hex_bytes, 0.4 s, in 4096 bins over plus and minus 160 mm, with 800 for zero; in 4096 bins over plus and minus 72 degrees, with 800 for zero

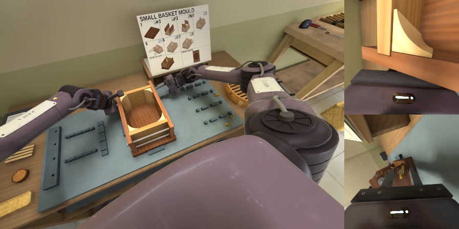R -85 567 541, -89 42 -19, 45 88 -16, 43. L -301 568 445, 4 84 55, 35 50 -79, 16. Base. Head -35 56. Camera 638, 0 83 56, 100 0 0

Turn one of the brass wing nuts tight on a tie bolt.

8018037EB8027FB28C954800800800800800800FFF800800800800800
